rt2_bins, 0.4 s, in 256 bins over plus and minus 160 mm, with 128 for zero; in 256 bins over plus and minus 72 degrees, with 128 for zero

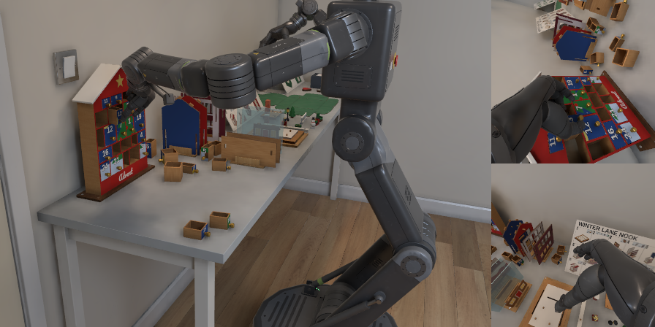R 382 -460 338, 0 50 -86, 100 0 0, 96, tips 15 -12 123, 21 106 124, 4 106 125, -13 107 122, -28 104 102. L 573 280 231, 61 1 -79, -1 100 0, 27, tips 15 -17 124, 15 -76 125, 6 -43 71, -10 -40 61, -21 -40 55. Base. Camera -179 1388 587, 32 -88 -35, -94 -35 3

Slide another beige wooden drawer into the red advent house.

0 127 128 128 128 128 128 0 128 128 128 128 128 128 128 128 128 128 128 128 128 128 128 148 117 124 128 128 128 182 128 128 128 128 128 128 128 127 129 128 128 130 128 129 130 128 128 128
